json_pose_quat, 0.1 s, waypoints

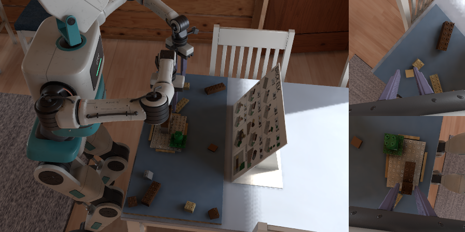R 385 78 94, 0 0 -100, -99 12 0, 45. L 428 318 85, 0 0 -100, 72 -69 0, 41. Base. Camera 438 -1028 1224, -1 68 -73, 100 3 1
{"right": {"position": [0.385, 0.078, 0.094], "rotation": [0.002, 0.664, -0.747, 0.000], "gripper": 0.045}, "left": {"position": [0.428, 0.318, 0.085], "rotation": [0.002, 0.919, 0.393, 0.000], "gripper": 0.041}, "base": [0.000, 0.000, 0.000]}

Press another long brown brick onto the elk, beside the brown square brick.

{"right": {"position": [0.385, 0.074, 0.113], "rotation": [0.002, 0.664, -0.748, -0.001]}, "left": {"rotation": [0.001, 0.919, 0.395, 0.000]}}
